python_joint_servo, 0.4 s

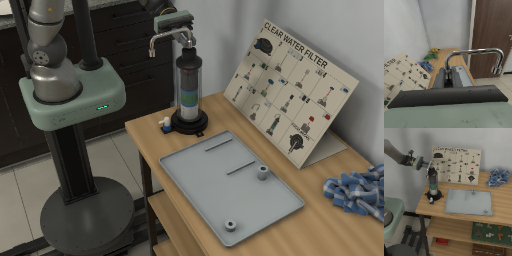R joints -55 11 26 132 -95 82 -39, 327 350 301, 99 0 -14, 0 -100 0, 16. Torso joints 536. Base. Camera 1289 -148 906, -67 35 -65, 47 88 0
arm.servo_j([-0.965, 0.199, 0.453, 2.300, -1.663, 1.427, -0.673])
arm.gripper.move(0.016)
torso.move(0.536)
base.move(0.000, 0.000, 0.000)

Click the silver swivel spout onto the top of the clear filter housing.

arm.servo_j([-0.966, 0.231, 0.452, 2.308, -1.667, 1.427, -0.644])
arm.gripper.move(0.000)
